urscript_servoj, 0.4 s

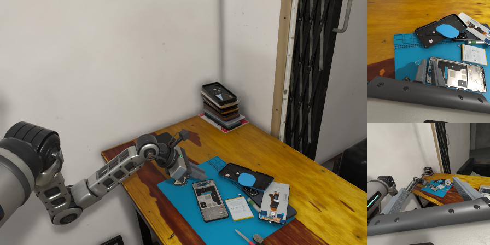R joints 46 26 2 110 -68 86 -22, 401 -118 397, 2 100 -7, 100 -3 -6, 110. L joints -16 15 46 122 -152 72 -7, 340 526 36, 65 34 -68, 42 -91 -4, 13. Torso joints 340. Camera 513 -225 699, -24 82 -52, 97 23 -8
servoj([0.8012, 0.4481, 0.0296, 1.9139, -1.1873, 1.5030, -0.3850]) # right
rq_move(0) # right
servoj([-0.2759, 0.2606, 0.8033, 2.1250, -2.6566, 1.2541, -0.1235]) # left
rq_move(225) # left
set_torso([0.340])

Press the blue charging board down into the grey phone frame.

servoj([0.7998, 0.4483, 0.0299, 1.9143, -1.1874, 1.5029, -0.3860]) # right
servoj([-0.3285, 0.2840, 0.9187, 2.3362, -2.5665, 1.4572, -0.0641]) # left
rq_move(177) # left
